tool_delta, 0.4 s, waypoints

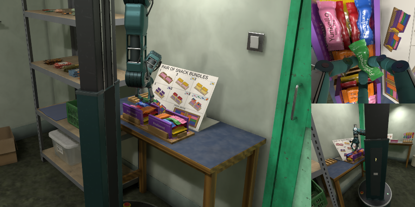R -39 600 1696, 16 97 19, 98 -18 10, 22, tips 0 -19 152, 16 10 152, -17 10 152. Base. Camera 730, 0 34 94, 100 -1 0

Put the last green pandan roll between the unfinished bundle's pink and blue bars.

R545448505515478546499t500500500i499500500m500500500 B500500500
